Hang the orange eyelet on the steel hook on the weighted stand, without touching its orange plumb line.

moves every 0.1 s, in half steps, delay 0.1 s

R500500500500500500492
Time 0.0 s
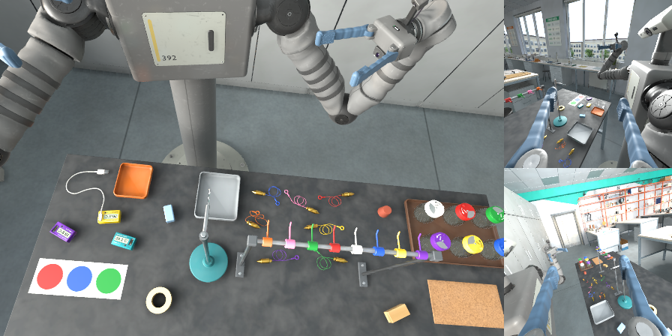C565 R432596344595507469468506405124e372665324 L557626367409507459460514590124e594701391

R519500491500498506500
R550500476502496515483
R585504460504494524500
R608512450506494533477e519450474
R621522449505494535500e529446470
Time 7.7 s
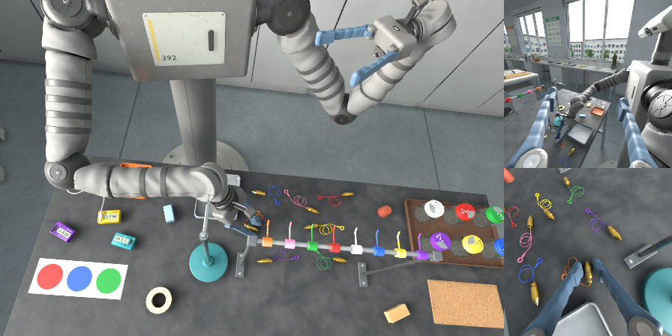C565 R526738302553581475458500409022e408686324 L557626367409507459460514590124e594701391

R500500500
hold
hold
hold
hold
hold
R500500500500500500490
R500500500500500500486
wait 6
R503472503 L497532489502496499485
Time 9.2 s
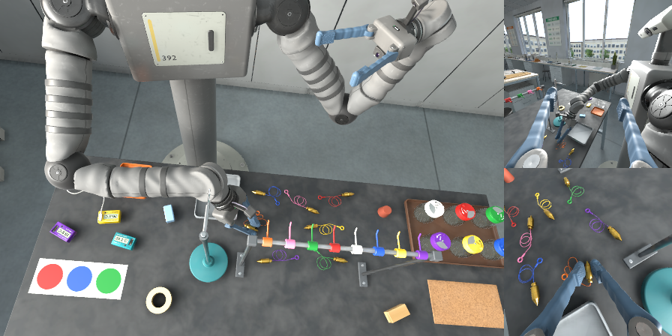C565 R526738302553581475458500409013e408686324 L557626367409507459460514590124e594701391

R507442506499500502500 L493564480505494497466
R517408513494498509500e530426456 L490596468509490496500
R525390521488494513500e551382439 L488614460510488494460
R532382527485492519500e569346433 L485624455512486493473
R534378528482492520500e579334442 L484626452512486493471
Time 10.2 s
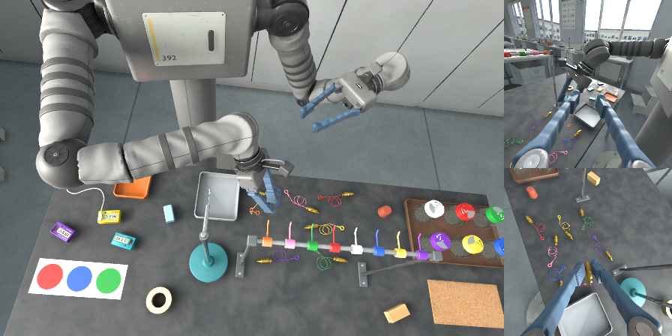C565 R535699309540584464467477409013e427647310 L551665351417518447448507585034e572720420

R503366505482492520500 L480620435512484493500e442516547
R501366502482492520500 L479618432513484491500e445514537
R501366502482492522500 L477616432513484491500e446514525
R499366502480492522500 L474614427513484491500e446512515
R499364502480492522500 L474612425512484493500e447512505
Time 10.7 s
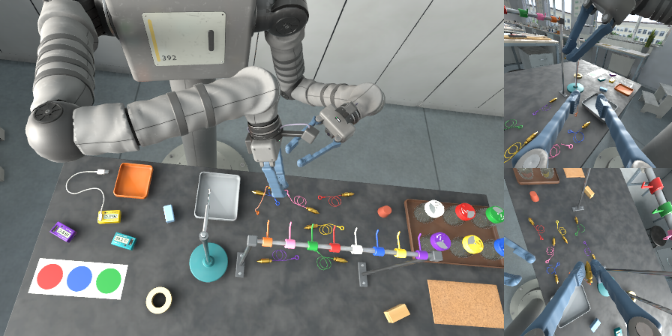C565 R536669310529584455477460411013e437616314 L546691336424527441439502579034e558724430

R499366496480492520500 L473610423510486492500e449512497
R499366489483492518500 L472606424510486492500e451512489
R498372483 L475594429508488494500e457510484
R499384481 L479578439505492495500e464508480
R500420485 L486552459
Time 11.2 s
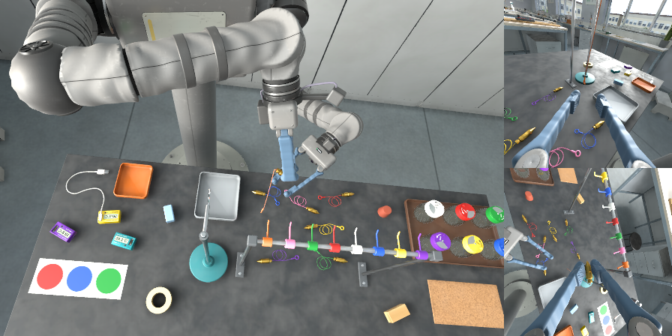C565 R535645308522582448486450415013e440598321 L541710323430533437433500574034e549726429

R500456492 L492528477
hold
hold
hold
hold
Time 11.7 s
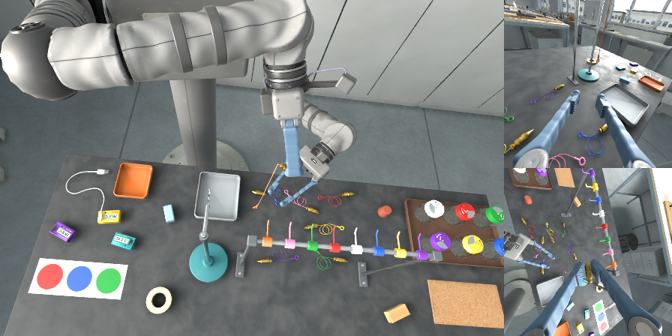C565 R535637307522582447486449415013e440593324 L539715319431534436432500574034e547727427

hold
hold
hold
hold
hold
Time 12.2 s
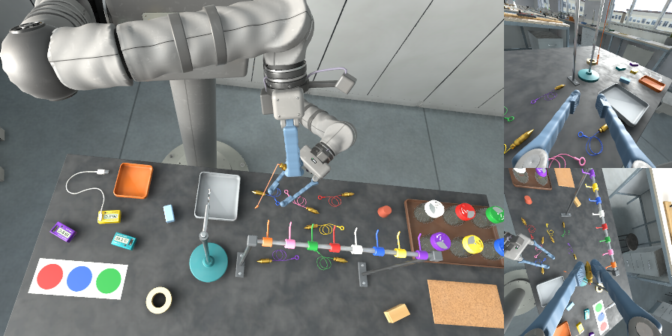C565 R535637307522582447486449415013e440593323 L539715319431534436432500574034e547727427

hold
hold
hold
hold
hold
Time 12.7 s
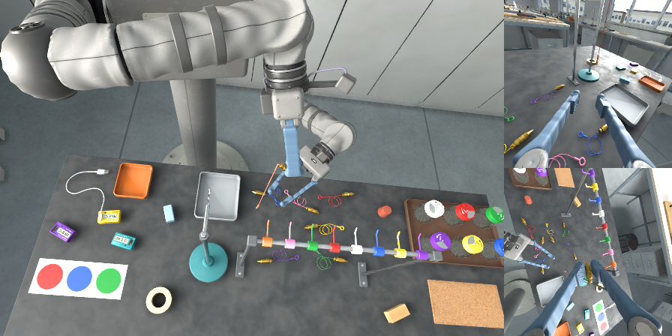C565 R535637307522582447486449415013e440593323 L539715319431534436432500573034e547727427

hold
hold
hold
hold
hold
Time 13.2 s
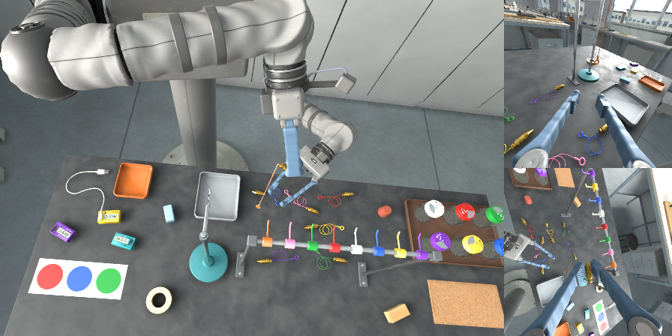C565 R535637307522582447486449415013e440593323 L539715319431534436432500573034e547727427

hold
hold
hold
hold
hold
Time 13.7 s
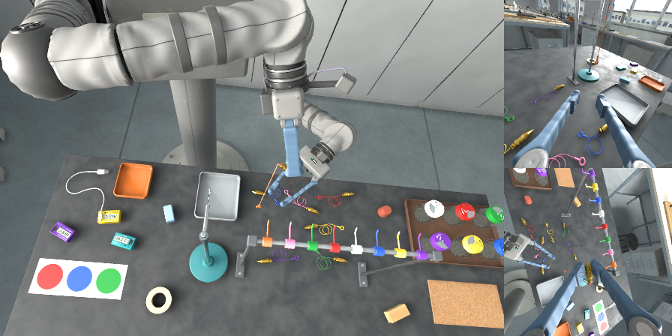C565 R535637307522582447486449415013e440593323 L539715319431534436432500574034e547727427

hold
hold
hold
hold
hold
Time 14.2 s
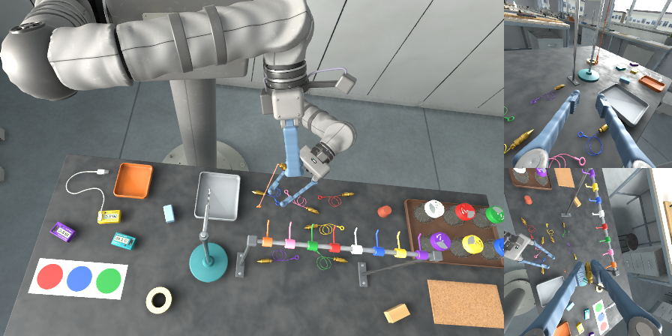C565 R535637307522582447486449415013e440593323 L539715319431534436432500574034e547727427

hold
hold
hold
hold
hold
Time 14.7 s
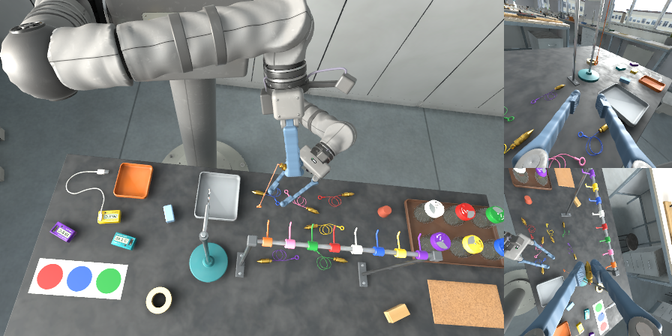C565 R535637307522582447486449415013e440593323 L539715319431534436432500574034e547727427

hold
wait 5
R499500496501514496500 L495492497500498500500
R498498491500528492500 L489486495500496500500
R497496489501540490500 L486480492
R495496488501544488500 L484478492500496500500
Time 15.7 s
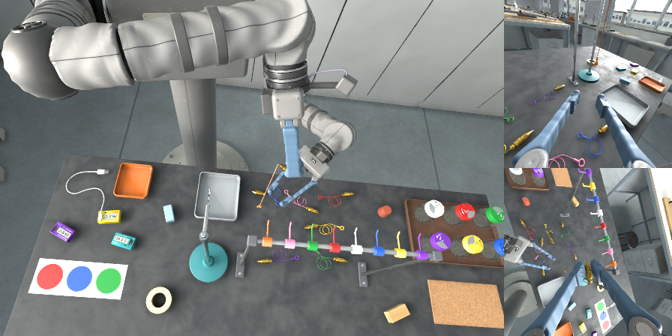C565 R535637306521582446480450416013e440592324 L539714319431534436432500573034e546727427

R495496488501544488500 L482478489500496500500
R495498488501544488500 L480480489500496500497
R492496490501546488500 L482480489500496500500
R492496490501546488500 L482480489500496500500
R492498490501546488500 L480480489500494500500
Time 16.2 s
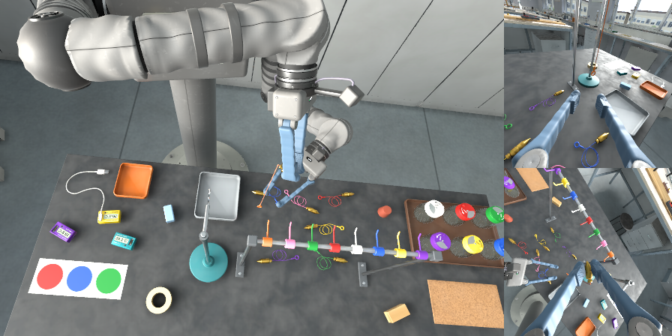C565 R534637304510581443452454426013e445591327 L535710317433534434430500571032e544727425

R490498489501544488500 L480480489
R492498492501544488500 L479482486500496500500
R489496493502544486500 L481484485500496500500e480502482
R489498493502546486500 L479484484500496500500
R489498493501542488500 L480486482500496500497
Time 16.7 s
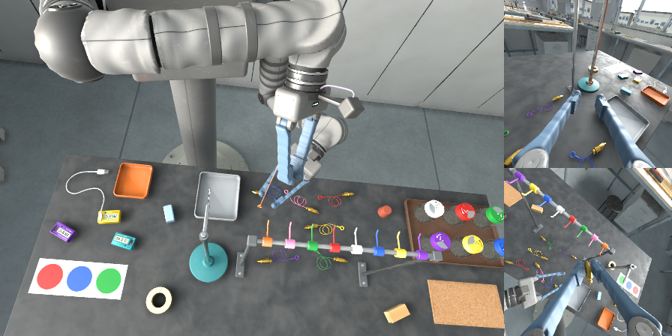C565 R532636302499581442427460445013e450589330 L531706314435534432427500569031e541728422

R493498494500532492500 L475488477500496500500e495500486
L470490473e507500487
R498500499 L475492479e510500492
hold
hold
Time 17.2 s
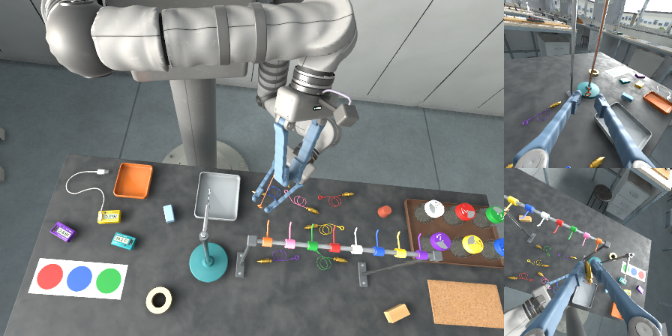C565 R531636301492582443415465460013e453589332 L526704310437534430426500567028e540728419

hold
hold
hold
hold
hold
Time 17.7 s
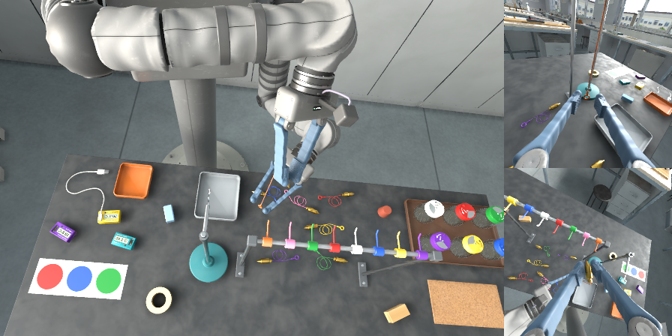C565 R531636301492582443415465461013e453589332 L526703309437534430426500567028e541728419

hold
hold
hold
hold
hold
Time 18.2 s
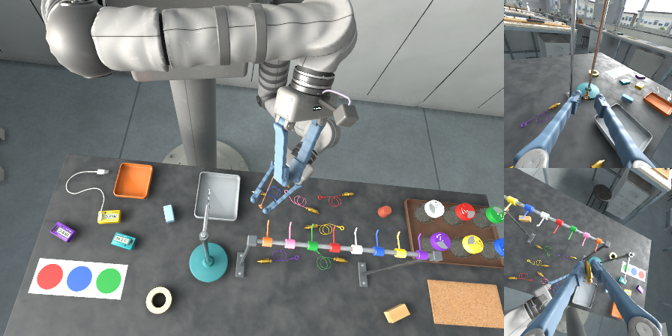C565 R531636301492582443415465461013e453589332 L526704309437534430426500567028e541728419

hold
hold
hold
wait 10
L502500499500510500496
L505500497500518500500
